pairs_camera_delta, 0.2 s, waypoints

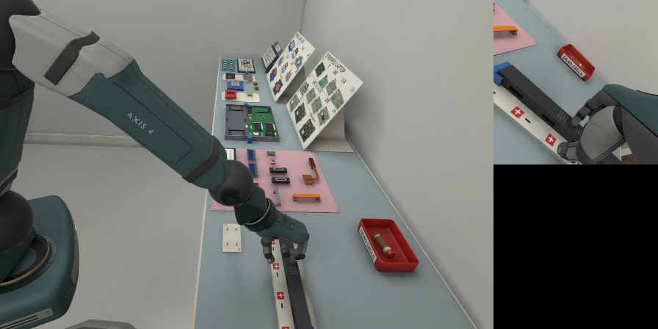R 76 195 626, -5 83 56, 100 2 6, 19, tips 15 23 124, 15 70 125, 6 43 73. Base. Camera 555, 7 -83 -55

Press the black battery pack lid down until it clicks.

position x=-3 y=+12 z=+7 rotation rx=+0.0 ry=-0.8 rz=+0.9 grip=+1 thumb thumb_x=+0 thumb_y=-1 thumb_z=+0 index index_x=+0 index_y=+1 index_z=+1 middle middle_x=+0 middle_y=+0 middle_z=+1
